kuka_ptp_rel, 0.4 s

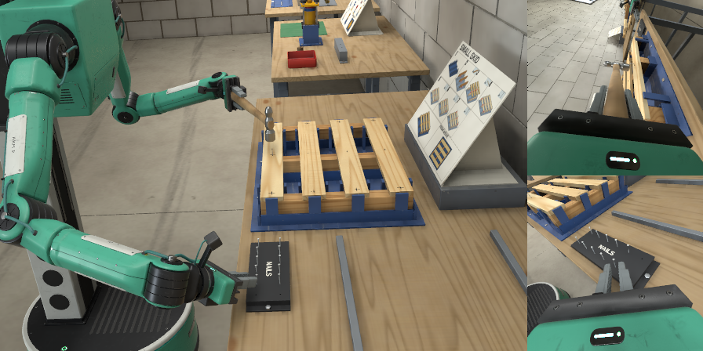R joints 1 47 17 68 -75 73 -84, 549 -593 44, 62 63 -47, 71 -70 0, 14. L joints -5 25 1 112 106 -58 18, 505 179 165, 41 -91 1, 1 -1 -100, 32. Torso joints 645. Base. Camera 647 -1528 749, -5 89 -45, 100 2 -6

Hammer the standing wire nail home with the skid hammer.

R: PTP_REL {A1 0.05, A2 -0.01, A3 -0.04, A4 -0.05, A5 -0.02, A6 0.00, A7 -0.01}
L: PTP_REL {A1 1.95, A2 1.09, A3 -0.18, A4 1.59, A5 0.26, A6 0.17, A7 3.45}
L: GRIP(0.0)
